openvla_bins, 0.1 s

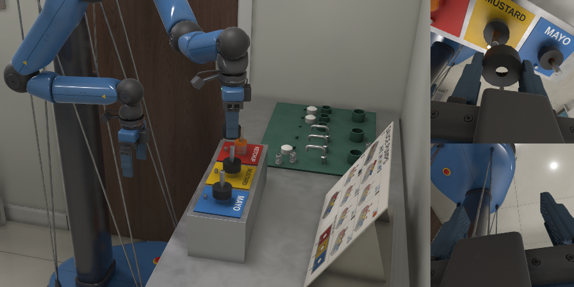R -233 59 1662, -1 88 47, -25 45 -86, 94. L 41 -40 1458, 0 88 47, 5 47 -88, 48. Base. Camera 925, 1 -88 -47

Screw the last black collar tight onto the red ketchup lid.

128 128 128 128 128 128 255 128 128 128 128 128 128 102 128 137 128
